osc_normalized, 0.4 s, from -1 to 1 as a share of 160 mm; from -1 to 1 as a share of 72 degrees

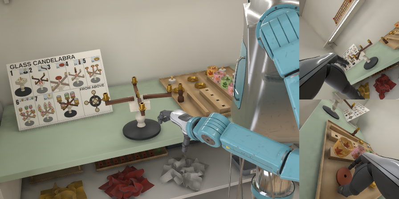R 35 -470 21, 0 0 -100, 97 -23 0, 39, tips 15 10 125, 15 84 126, 6 44 67. L 325 113 174, 39 -37 -84, -62 57 -54, 96, tips 15 12 123, 21 -106 124, 4 -106 125. Base. Camera 171 1050 763, 21 -87 -44, -98 -19 -8

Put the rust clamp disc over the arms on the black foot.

[0.002, 0.005, -0.008, 0.003, 0.002, -0.155, 0.16, 0.000, -0.010, 0.000, 0.000, 0.000, 0.000, 0.000, -0.001, 0.030, 0.000, 0.000, 0.000, 0.000, 0.000, 0.000, -1.00, 0.000, 0.000, 0.000, 0.000, 0.000, 0.000, 0.000, 0.000, 0.000, 0.000, 0.000, 0.000]
